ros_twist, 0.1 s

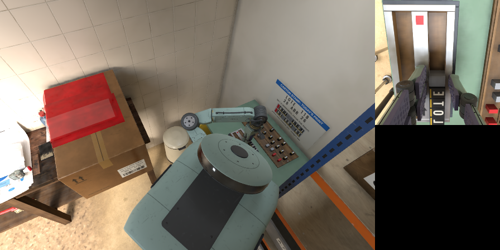R 554 47 122, 0 0 -100, 90 -43 0, 30. Base. Camera -184 -56 1209, 45 35 -82, 62 -79 0

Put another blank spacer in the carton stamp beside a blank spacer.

twist: {linear: {x: 0.007, y: -0.007, z: 0.090}, angular: {x: 0.00, y: 0.00, z: 0.00}}
gripper: {position: 0.037}
cmd_vel: {linear: {x: 0.000, y: 0.000}, angular: {z: 0.00}}
